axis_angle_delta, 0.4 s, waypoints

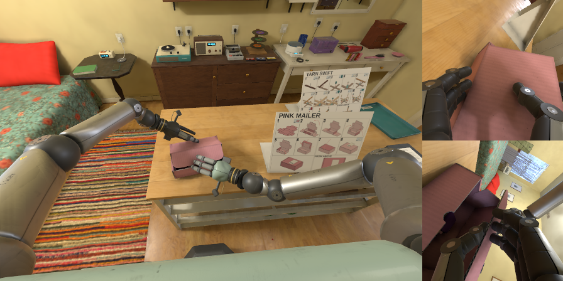R 475 22 968, 52 84 -14, -39 38 84, 0, tips 0 -12 144, 23 9 148, 0 5 146, -23 0 145. L 634 41 933, -6 -81 -58, -78 -33 54, 67, tips 0 43 145, 23 -42 147, 0 -42 147, -23 -52 146. Base. Head -5 50. Camera 129 -7 1526, 63 -5 -77, -8 -100 0

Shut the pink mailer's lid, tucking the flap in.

right position: 2.2 0.0 -2.0; rotation: -0.23 -0.97 0.02 14.5; thumb: 0.0 -0.1 -0.1; index: 0.0 0.1 0.0; middle: 0.0 0.0 0.0; ring: 0.0 -0.1 0.0
left position: -0.4 -0.1 -0.2; rotation: -0.08 0.97 -0.21 0.8; gripper: 5.4; thumb: 0.0 -0.7 0.0; index: 0.0 0.4 0.0; middle: 0.0 0.4 0.0; ring: 0.0 0.5 0.0
base: 0.0 0.0 0.0
